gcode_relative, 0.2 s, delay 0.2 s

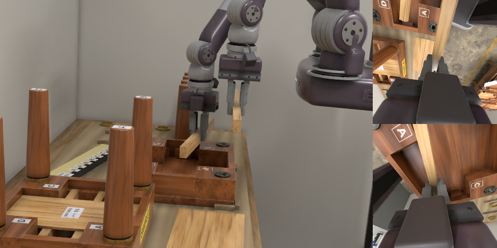R 397 113 984, -3 -3 -100, 100 -6 -2, 17. L 279 320 1108, 1 -3 -100, -99 -14 -1, 17. Base. Camera 127 1731 1391, 18 -96 -22, -98 -20 6

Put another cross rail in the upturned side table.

T1 G91 G1 X0.4 Y0.0 Z-7.9 A-0.1 B0.1 C1.1 S0.0
T2 G91 G1 X0.0 Y0.0 Z0.0 A0.0 B0.0 C0.0 S0.0
